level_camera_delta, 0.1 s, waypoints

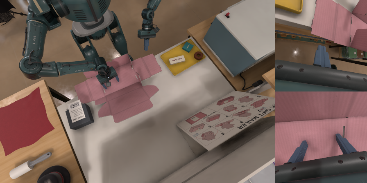R -205 950 362, 9 99 -14, -84 0 -55, 80. L 17 945 608, -6 76 -65, -88 -35 -33, 0. Base. Camera 1826, -4 95 31, 100 4 0

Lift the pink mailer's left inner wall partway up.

R498512502501499501501 L509509502489506481500 B500500501
